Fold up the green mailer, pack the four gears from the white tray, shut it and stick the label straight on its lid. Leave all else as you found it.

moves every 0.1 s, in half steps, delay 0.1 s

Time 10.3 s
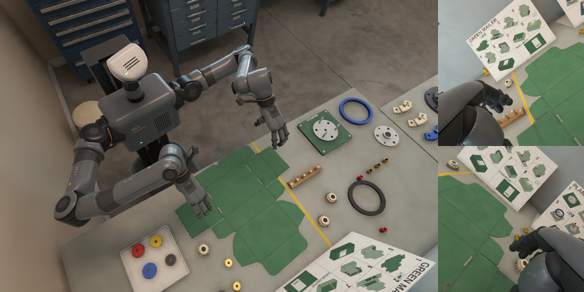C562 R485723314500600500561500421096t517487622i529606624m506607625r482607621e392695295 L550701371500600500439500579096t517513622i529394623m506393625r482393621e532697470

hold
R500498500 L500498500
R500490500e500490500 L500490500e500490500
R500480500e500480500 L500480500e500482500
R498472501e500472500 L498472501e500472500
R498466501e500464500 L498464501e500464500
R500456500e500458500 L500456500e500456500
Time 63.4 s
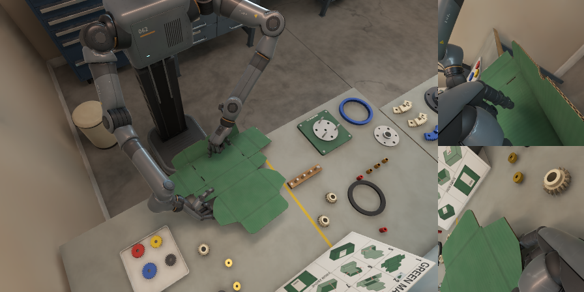C562 R502740314585513551531566432058t516495623i528597625m506544575r487540567e406697382 L506749376521593469575505566066t517511623i528399625m506456575r487460567e556654467

R498498501498500501500 L515494477471500479500e498554535
R499498503498498501500 L512500482471502479500
L508504486471502479500
L504506488471500479500
R498500501 L503510490473500480500
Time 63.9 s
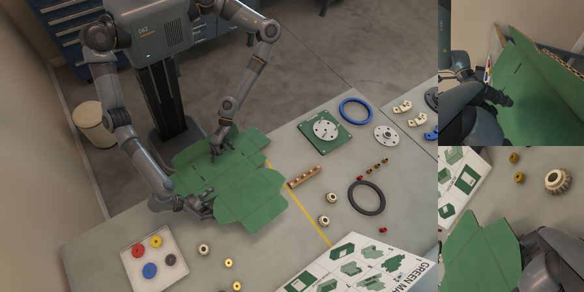C562 R501740315584513552532566432058t516495623i528597625m506544575r487540567e406697382 L511747370538576447576507564067t517511623i529397625m506456575r487460567e555669476

R498500501497498499500 L502514493480502486500
R498500501 L503518497486502492500
R498498501 L501522497494500496500
R499498503 L500526500e489520500
L500528500e489518500
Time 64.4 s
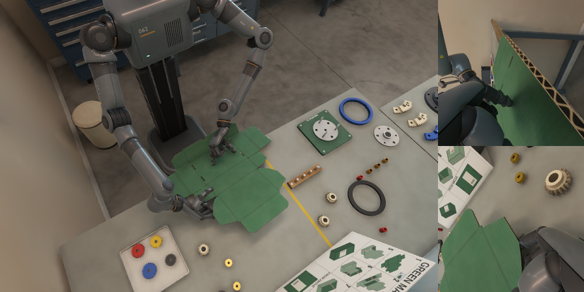C562 R501740315584514552532565431058t516495623i528597625m506544575r487540567e405697382 L512751369544564437577509563068t517511623i529397624m506456575r487460567e550682482

R496496501496498500500 L500536500e487520501
R489478511485496495500 Le492512495
R480462525476494488500 L501534502t502500500i500499500
R472456532473494485500i500498501 Lt503500500
R468458534470494484500 L500534500t504500500
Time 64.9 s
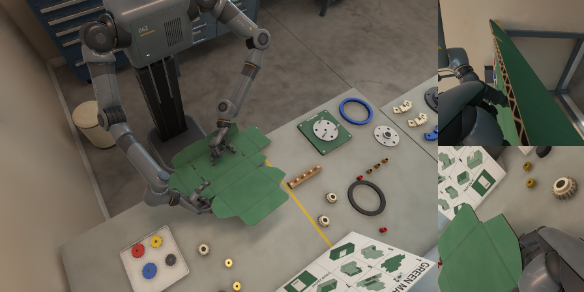C562 R498733320583516553538554425059t516495623i528599624m506544575r487540567e399702386 L512751369544563436576512564068t514511622i529397625m506456575r487460567e548686484

R465466537470494484500e436526544
R462474540472494483500i499496501 Lt505499501
R461480543473492485500 Li500498499
R460488546473492485500 Lt506499501
R460498547472492483500i499497500
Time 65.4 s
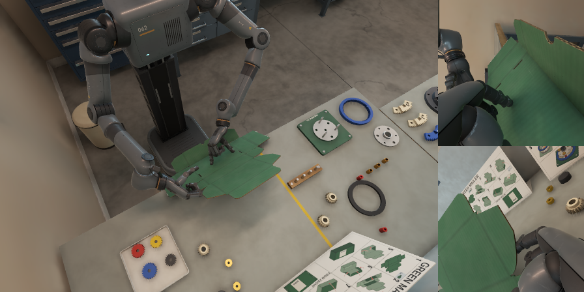C562 R487724333583520552547525416058t516495623i528597625m506544575r487540567e383709398 L510751370542563435577513562069t515511622i529396624m506456575r487460567e548686485

R460506546472492483500 L515532490t506499501
R459514544473492485500i500497500
R459522544473492485500
R459530544473492485500 Li500501500
R462536540473490485500i500500501 Lt501499500
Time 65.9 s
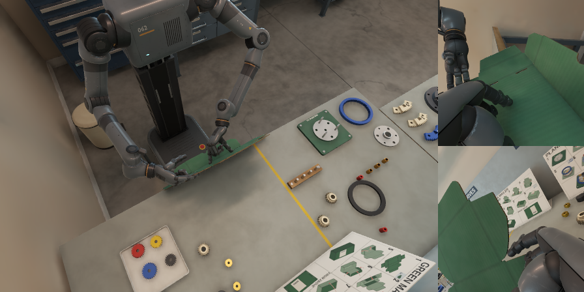C562 R474726347583523551554494416057t516495623i528595625m506544575r487540567e373713414 L509753371541564435579511561069t521511623i529395624m506456575r487460567e548686485

R462542540475490486500i500502500 Lt499499500i500502501
R465544537480494488500 Li500503501
R479532519 Lt498498500
R502510493500498500500 Lt497498500
R526484462514502508500 Lt497498500i500506501
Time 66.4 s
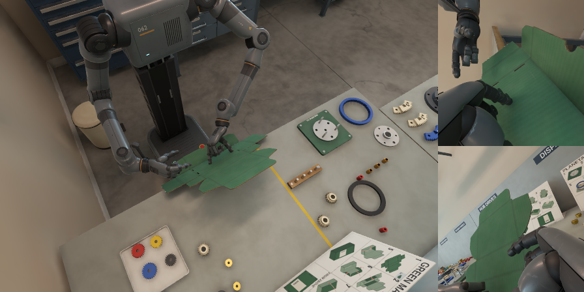C562 R465734357583524551556475421058t516495623i528596625m506544575r487540567e371715427 L509753371541564435578511561070t520512622i529393623m506456575r487460567e548686485

R545466438525506514500 Li499506502
R552464429530508516500 Lt496498500i499507502
R551472431532508518500 Li499509503
R550484434532508518500
R550492434532508518500 Lt496495500i499510503
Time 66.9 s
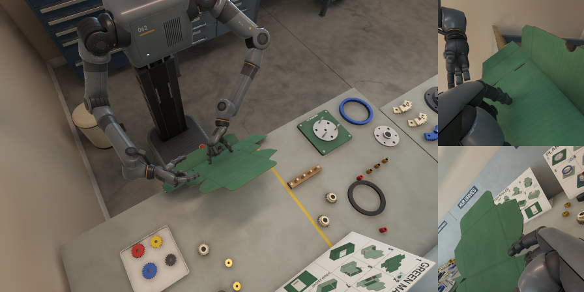C562 R476725343582521553554500416058t516495623i528596625m506544575r487540567e373713413 L509753371541564436578512562070t519511622i529393623m506456575r487460567e548686485

R547502433532508518500 Li499511504
R542510430532510518500 Lt496494501
R530518428530508516500i500501500 Li499512504
R514522426527508515500 Lt496493502i499513504
R491522433524506512500
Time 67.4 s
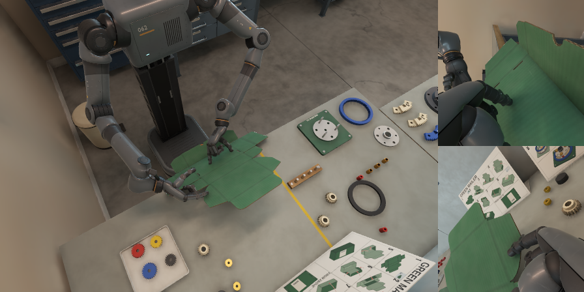C562 R486725327583518553546532417058t516495623i528596625m506544575r487540567e382707396 L509753371542565436577512562071t517513621i529395624m506456575r487460567e548686484

R467520448517504511500t500502501 Li499512503
R445512474501504508500t500501500i500500499 Lt499493501
R431506503487504505500i500501500 L525524482505496496500
R423502528480502503500t500506501i499495501m500500499r500500499 L526520479513494501500t500495501
R422500543477502502500t500501500i500499500m500500501r500501500 L528520478522494507500t501495501i499513504
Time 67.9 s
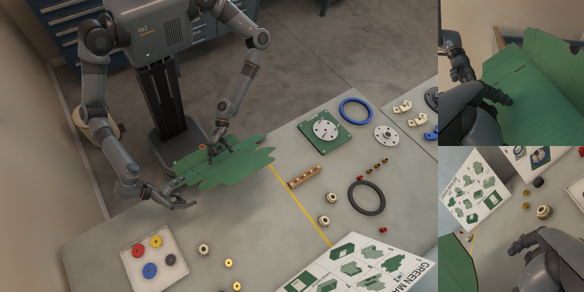C562 R472727322584522550540537416057t517497624i528597625m506544575r487540567e378705394 L509753371540566436578512561068t514510622i529395624m506456575r487460567e548686485

R428498551479500502500t500505501i499494501m500500499r500500499 L528520478525494510500
R435500555479498506500t500500499i500500499m500500501r500500501 L531520480525494510500t502495501i499513503
R449502558477494513500t500504500i500496500m500500499r500499500 L531520480526494511500i498514503
R461502560477490518500t500512501i499489501m500500497r500500498 L531522481526494511500
R471506563476488522500t500503500i500497500m500500499r500501500 L533522481526494511500t503495501i499514504
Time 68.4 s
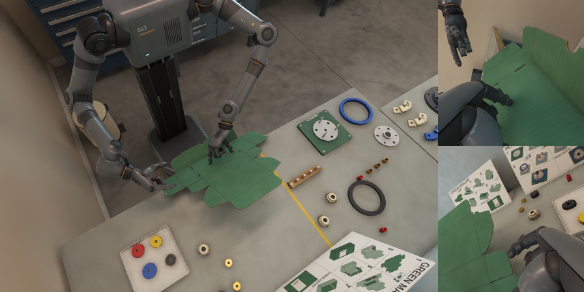C562 R453726338581539544539520410049t517502624i528591625m506544574r487540566e358705412 L509752370530582451577509563069t515511621i529395624m506456575r487460567e553673474

R478510566477488524500t500497499i500503499m500500501r500500501 L534524483526492511500
R485516572479488523500t500499499i500501499m500500501r500500501 L534524483524492512500t503496501i498515504
R489520577480490525500t500498500i500501500m500500501 L532526483525494514500
R496528583481490529500t500499500 L535526486525494514500t503496501i498515504
R500528579484492525500i500502500m500500501 L536526488521492511500t503496501
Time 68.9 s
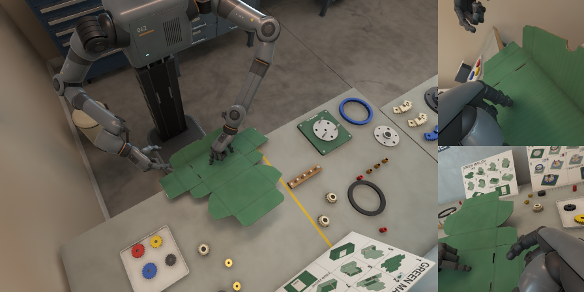C562 R446729359565565540544510411045t517504624i527588625m506544574r487540566e345700426 L509752369517594470577506564068t516511621i529396624m506456575r487460567e553658462

R505518545491496516500 L532526490513494506500t503496501
L529528493
L525530497502496499500t500497501
Lt499497501i499508502
L520532501t499497501
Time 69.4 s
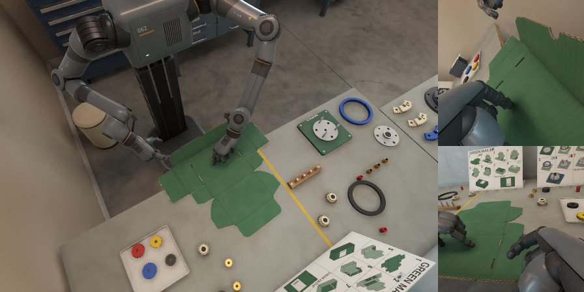C562 R446732368557573537546509412047t517503624i527590625m506544575r487540566e342698434 L510752368514597478575504566064t519509622i528401626m506456575r487460567e551651456

L520532501i499507502
Lt498497500i499506501
R508504493 Li499505501
R512506491 Li500504501
Lt498497501i500503501
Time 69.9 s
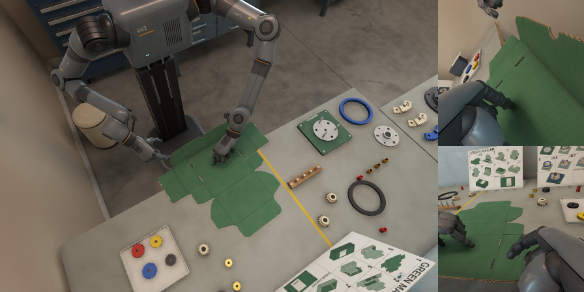C562 R446732368557573537546509412047t517503624i527590625m506544575r487540566e342698433 L510752368514597478574504567063t519509622i528401626m506456575r487460567e551651456

Li500502501
Lt498497501i500502501
R506502493 Li500501501
Lt498498500
Li500502501
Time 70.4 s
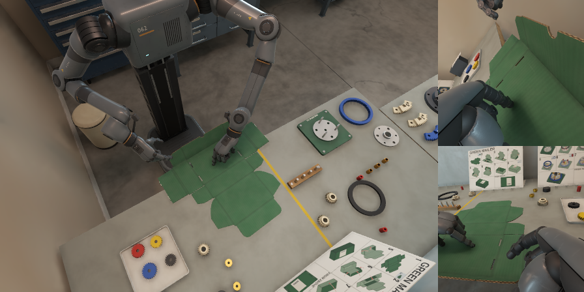C562 R446732368557573537546509412047t517503624i527590625m506544575r487540566e343698433 L511752368514597478574504567064t516508622i529398625m506456575r487460567e551652456

hold
Li500502500
Lt500499500
Lt501499500i500502501
hold
hold
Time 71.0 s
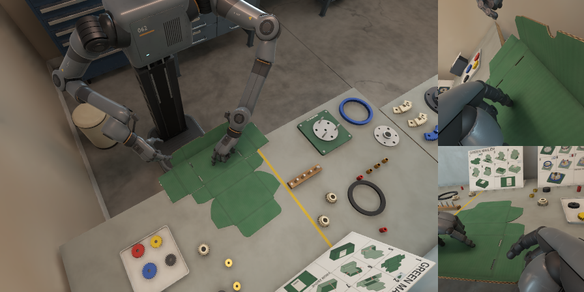C562 R446732368557573537546509412047t517503624i527590625m506544575r487540566e343698433 L511752368515597478574504567064t516507622i529397624m506456575r487460567e551651456

hold
hold
hold
Lt502499501
hold
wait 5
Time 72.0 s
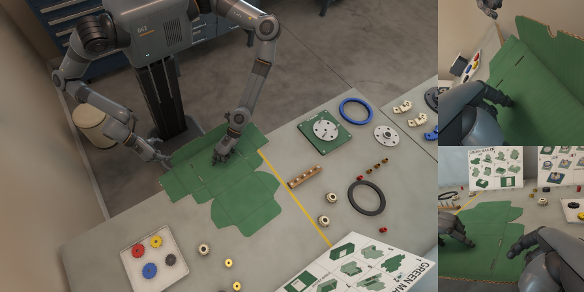C562 R446732368557573537546509412047t517503624i527590625m506544575r487540566e343698433 L511752368515596478575504566064t517508623i529397625m506456575r487460567e551651456

Li500501500
hold
Lt502499500
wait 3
Li500502500
Li500503500
Li500504501
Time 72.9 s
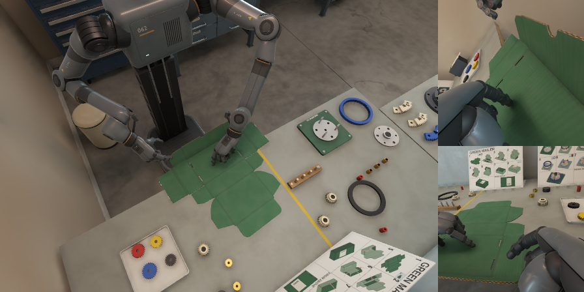C562 R446732368557573537546509412047t517503624i527590625m506544575r487540566e343698433 L511752368515596478575504566065t517507623i529396624m506456575r487460567e551651456

Li499506502
Li499509503
Li499510503
Li499512503
Li499512503
Li499513502
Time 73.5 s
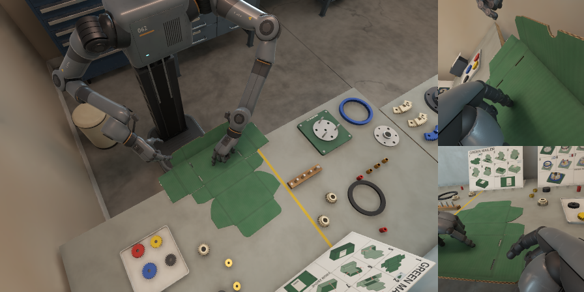C562 R446732368557573537546509412047t517503624i527590625m506544575r487540566e343698433 L511752368514596478575504566065t517508622i529397624m506456575r487460567e551652456

hold
Li499514502
Li498514503
hold
hold
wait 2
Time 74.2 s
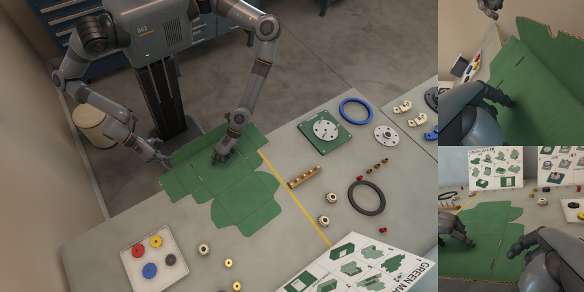C562 R446732367557573537546509412047t517503624i527590625m506544575r487540566e343698433 L511752368514596478575505566065t517509622i529398625m506456575r487460567e551652456

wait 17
R493512522508506488500 L515520501
R484522547515510477500 L516510502
R479526557517514472500 L514500503t502498500
R482524558516514470500 L510492503
R491524555515514471500 L507482502t499503500
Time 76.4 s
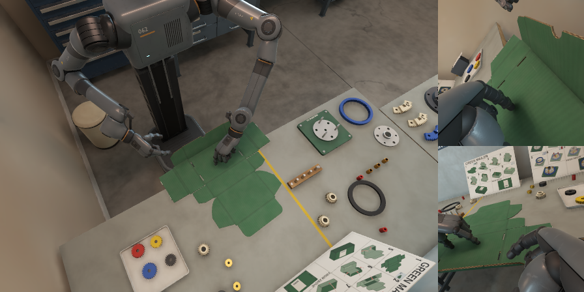C562 R443736377571559539541511409047t517503624i528590625m506544575r487540566e340695445 L512751368514597478575505566059t519507623i528407627m506456575r487460567e551651457

R504528550515514473500 L502478499t498504500i500498500
R523532543515514473500 L500484500i501488498
R539534534515514471500 Li501487497
R555534530515514471500 Li501490498
R562534528515514471500
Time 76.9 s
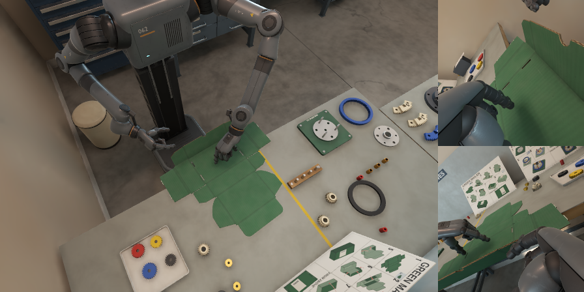C562 R449743388588533534532514406047t517503624i528590625m506544575r487540566e341693456 L513747368515596478574504567066t518511622i528400625m506456575r487460567e552647457

R566532528515514471500
R566528532514514475500
R569518535507508484500
R571510539502504495500
R571504541500500500500
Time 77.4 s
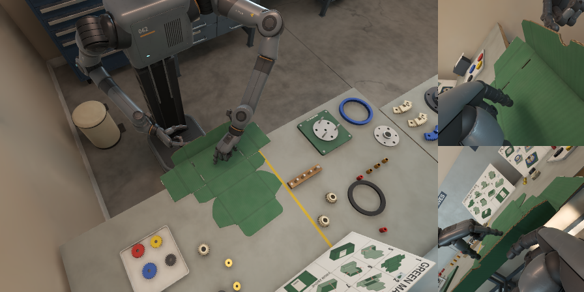C562 R468749396596510527525517405047t517503624i528590625m506544575r487540566e356703462 L513748368515597478574504567068t517511622i529397624m506456575r487460567e552647457

R571502541
R567500536
R563500531
R555500520e544514515
R546500508e542512514
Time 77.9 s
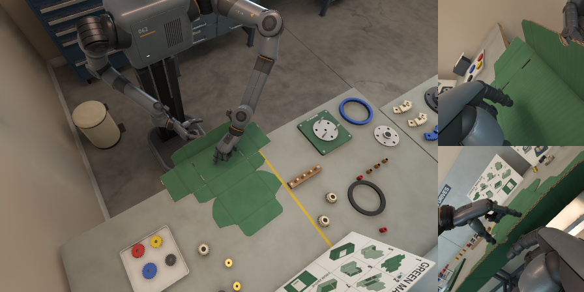C562 R486749405596510527525517405047t517503624i528590625m506544575r487540566e365708463 L513748368515597478574504567068t517511622i529397624m506456575r487460567e552647457

R530502495e534510506
R521500483e525510497
R515500477e520510490
R515500477e519510488
R516500475e518510487
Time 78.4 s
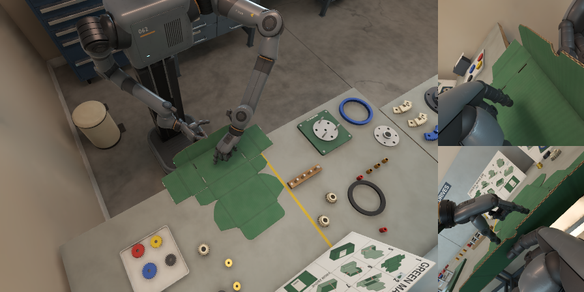C562 R493749402596510527525517405047t517503624i527590625m506544575r487540566e373711463 L513748368515597478574504567068t517511622i529397624m506456575r487460567e552647457

R512502476e513510484 L498500501
R485498484e480502482 L491502510500502500500
R451494491499500503500e453490488 L481504522500504500500
R427488483499498509500e442480499 L475502529500506500500
R416482472499498513500e441476501 L475500529500506500500
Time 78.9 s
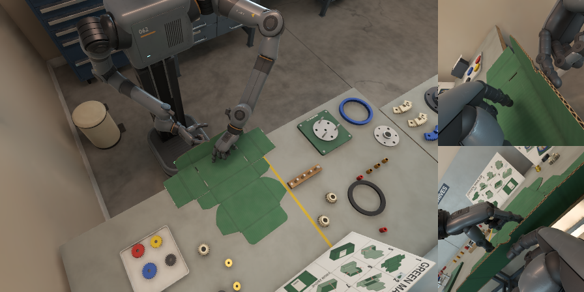C562 R489749398596512527525517405047t517503624i527590625m506544575r487540566e371712459 L510748371514597478576504565068t517511622i529397624m506456575r487460567e552647458

R412478461497496514500e442472499 L478502526500504500500
R407478454497496514500e439470491 L480506525501504502500
R404476451498496516500e433466481 L487504516
R404476451498496516500e431464475
R411472446497496514500
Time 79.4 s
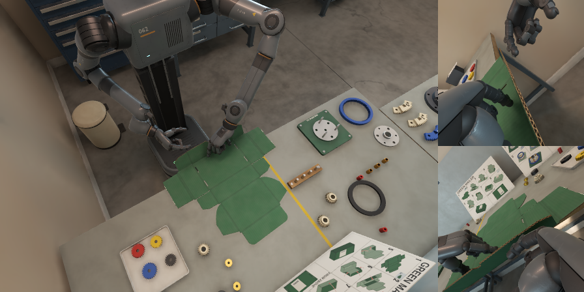C562 R464743387592526530525519405047t517503624i527590625m506544575r487540566e355704458 L505749377513597478578504563068t517511622i529397624m506456575r487460567e554648461

R421470438498496516500t500499500i500501500
R438466427501498519500
R456464418504498522500t500497500i500502500
R476462409506498526500
R491462403507500525500t500497500i500502500
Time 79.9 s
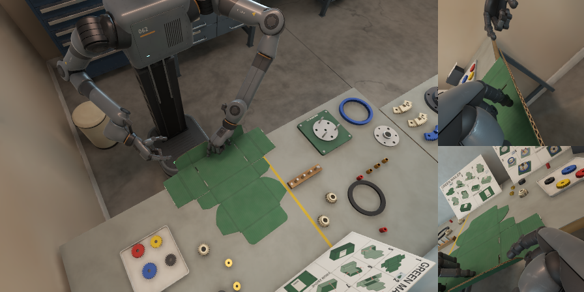C562 R446735369585542533525524406050t516501624i528591625m506544575r487540566e343698448 L505749377513597478578504563068t517511622i529397624m506456575r487460567e554648461

R510470402511504517500i500502500
R527480404516506509500t500498500i500502500
R544488408520506503500
R554494411523508500500i500502500 L500500500
R560498411523510498500
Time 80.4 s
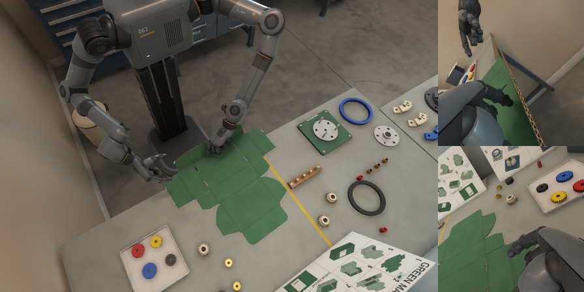C562 R452729343581545537519540410054t516498624i528594625m506544575r487540566e350703422 L505749376513597478578504563068t517511622i529397624m506456575r487460567e554648461

R564500409523510498500t500499500i500502500
R564500411523508498500
R565504413523508498500t500498500i500501500
R565510417522508496500
R567516418519508495500t501499500
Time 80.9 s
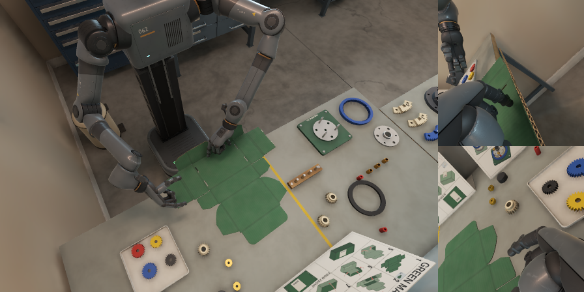C562 R469729319585533540514559421057t516496624i528596625m506544575r487540566e370705397 L505749376513597478578504563068t517511622i529397624m506456575r487460567e554648461

R569526422515506488500
R565534430509502486500
R540526459505502490500
R514510486
hold
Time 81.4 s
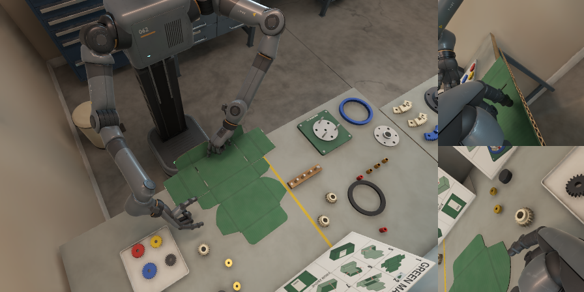C562 R484734303589520541518566427058t517496624i528597625m506544575r487540566e394698382 L506749376513597478578504563068t517511622i529397624m506456575r487460567e554648461

hold
hold
hold
R501502502
R495500504 L502500499
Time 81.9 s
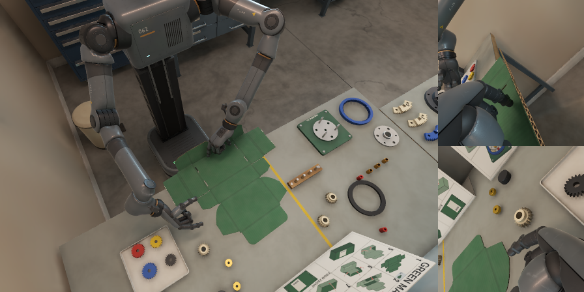C562 R484734303589521540518566427058t517496624i528597625m506544575r487540566e394699382 L505749376513597478578504563068t517511622i529397624m506456575r487460567e554648461

R495498504 L500500500
hold
hold
hold
hold
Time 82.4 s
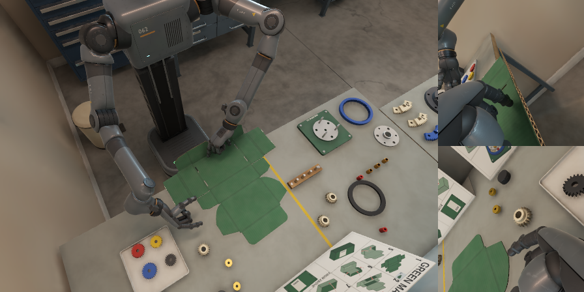C562 R483734303589521540518566427058t517496624i528597625m506544575r487540566e393699383 L505749376513597478578504563068t517511622i529397624m506456575r487460567e554648461

hold
hold
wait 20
L501502502
R507504502501500497500 L504508505
R516510502 L506514510499498498500
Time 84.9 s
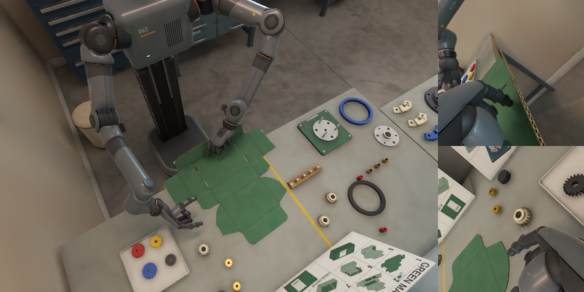C562 R483734303589521540518566427058t517496624i528597625m506544575r487540566e393699383 L506749376513597478578504563068t517511622i529397624m506456575r487460567e554648461

R522514502500500496500 L506516510
R522512500500500496500 L504516509500498500500
R520514501503500497500 L501514504
R520512501503500497500 L501514502
R519514499502500495500 L501516502t500501500
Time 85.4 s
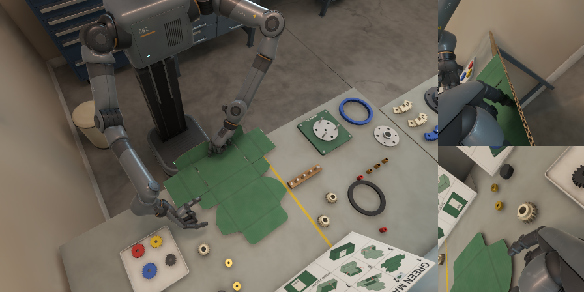C562 R488737304590517541520566428058t517496624i528597625m506544575r487540566e398699382 L507753378514596478577504564068t517511622i529396624m506456575r487460567e554652463

R519514499 L501514502
hold
R505502502500500500500 Li500502501
R515500511
R531500520501498497500
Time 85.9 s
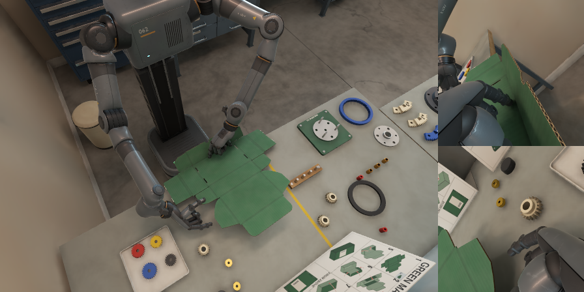C562 R492740304590514541522566428058t517496624i528597625m506544575r487540566e402697381 L507755378513597478577504564069t517512622i529395624m506456575r487460567e554654463

R540500525 L500502500
R542500525
R540502525
R535502525501498497500 Li500502500
R520500514
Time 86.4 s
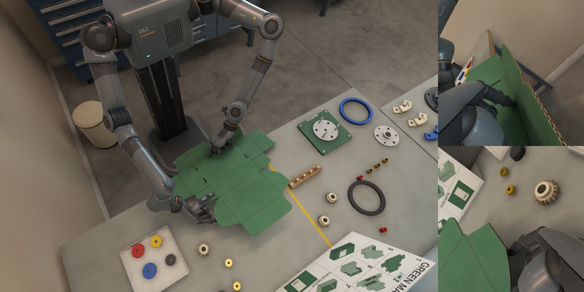C562 R502740310590513542523566429058t517496624i528597625m506544575r487540566e406699384 L507755379513597478577504564069t517512622i529396624m506456575r487460567e554654463

R508500505
Rr500500501
R500500500
hold
R500498500 L502494499i500502500
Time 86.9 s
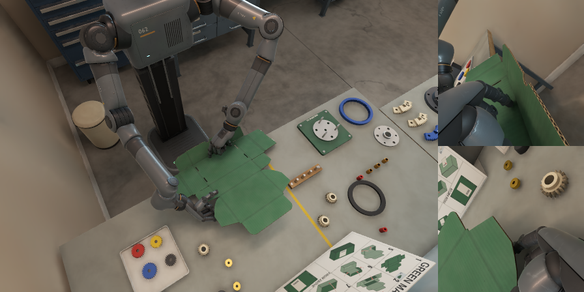C562 R504740312590512543525566430058t517496624i528597625m506544575r487541567e407699384 L507755379514597478577504564068t517512622i529398624m506456575r487460567e554654463

L502490499i500503501
R500498500499500503500 L501484497
L501482497497500497500i500499500
L503478492492500495500i500497500
R500498500 L506478489489500494500
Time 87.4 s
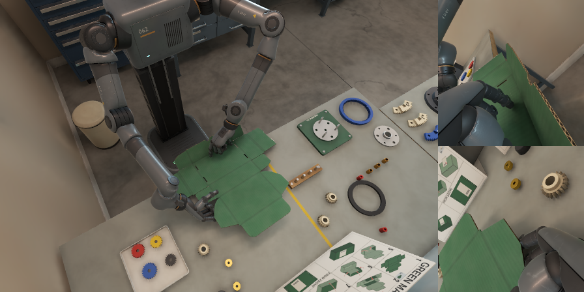C562 R505740312590513543524566429058t517496624i528597625m506544575r487540567e407699384 L507752378515596476577504564067t517512622i529399625m506456575r487460567e555651463

R500498500500498500500 L511480483482500488500i500498500
L512486476474500482500
R499498498 L512492476469502480500
R500496500 L515496477469502480500
L512500480469500480500
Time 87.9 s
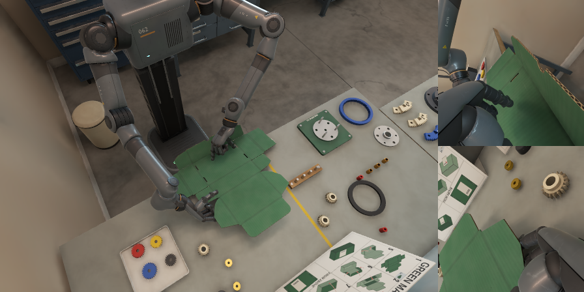C562 R504739312589513543525567430058t517496624i528597625m506544575r487540567e407699384 L511747372528586457578506562068t517512622i529397625m506456575r487460567e556658470

L508504482469500480500e487572539
R500498500499498503500 L505508485469502480500
L504510488471502481500
R500498500500500500500 L502508495482500488500
hold
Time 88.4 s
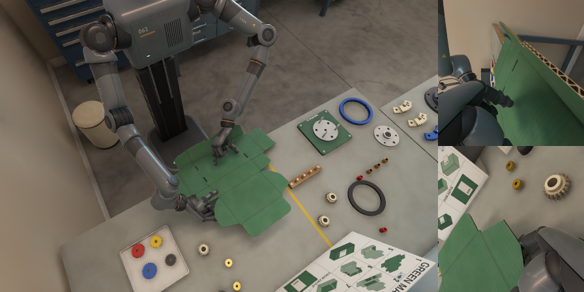C562 R505739312589514544525566429058t517496624i528597625m506544575r487540567e407699384 L515748367541566437579508561068t517512622i529397625m506456575r487460567e552677481

hold
hold
L498500501
hold
R499498503 L499498503
L497498503
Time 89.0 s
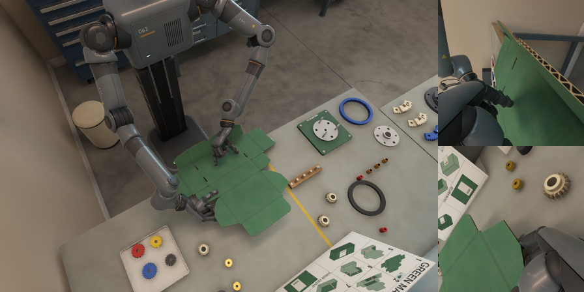C562 R505739312589514544525566429058t517496624i528597625m506544575r487540567e407699384 L515748367542564436579508561068t517512622i529397625m506456575r487460567e551679482

hold
hold
hold
R500498500 L500508500
L499516503
L497520503
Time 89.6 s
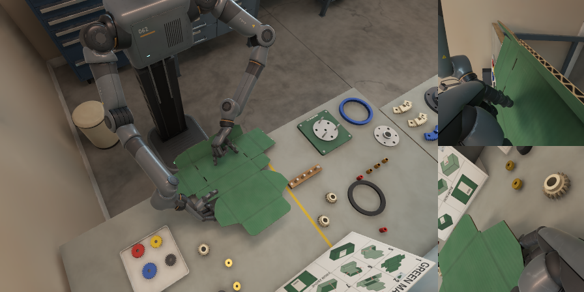C562 R504739312589514544525566429058t517496624i528597625m506544575r487540567e407699384 L514748367542564436579508561068t517512622i529397625m506456575r487460567e551680482

L498516501
L499518503
L499520503
L499524503
L498526501i500498499
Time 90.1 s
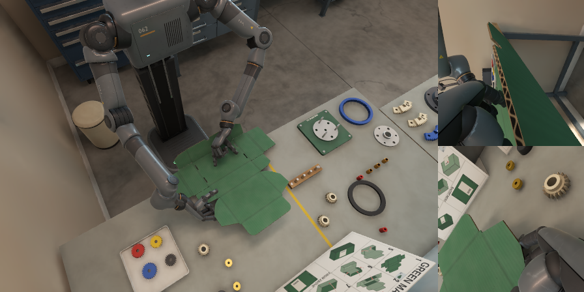C562 R504738312589514544525566429058t517496624i528597625m506544575r487540567e407699384 L514751368542564435579510561068t517512622i529397625m506456575r487460567e549684484

L499530503t501499500
L499534503
Lt503498501
Li501496499
Ri500499500 Li500495498
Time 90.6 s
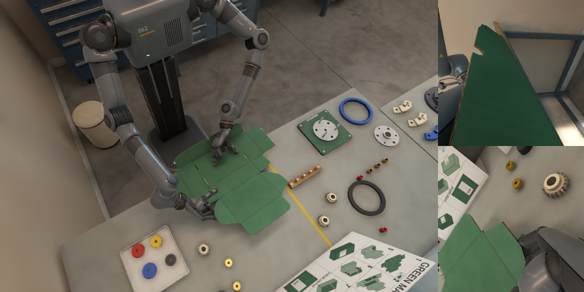C562 R504738313589514544525566429058t517496624i528597625m506544575r487540567e407699384 L514751367542563435578512561069t514513621i529399625m506456575r487460567e547687485

Lt505497501
R501500497
R500496506496500495500 Lt506497501i500495498
R498488516492498490500i500498500 Lt507496502i501494498
R495482521488496490500
